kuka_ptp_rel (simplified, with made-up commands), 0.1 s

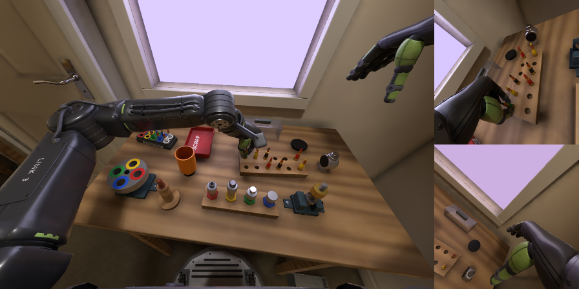R joints 118 68 -72 100 -92 100 -149, 440 -360 264, 0 0 -100, 100 0 0, 96, tips 15 -12 123, 21 106 124, 4 106 125, -13 107 122, -28 104 102. L joints 92 16 -84 107 70 -67 42, 418 -98 48, -1 0 -100, -61 79 0, 2, tips 15 -33 125, 16 -57 126, 6 -44 74, -10 -40 65, -21 -39 59. Torso joints 260. Camera 102 -2 410, 70 0 -72, 0 -100 0

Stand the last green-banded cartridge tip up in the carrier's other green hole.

L: PTP_REL {A1 0.54, A2 -0.04, A3 0.54, A4 -0.14, A5 0.76, A6 -0.47, A7 -0.22}
L: GRIP(0.0)
L: SET_ring({ring_x 0.0, ring_y 0.0, ring_z -1.0})
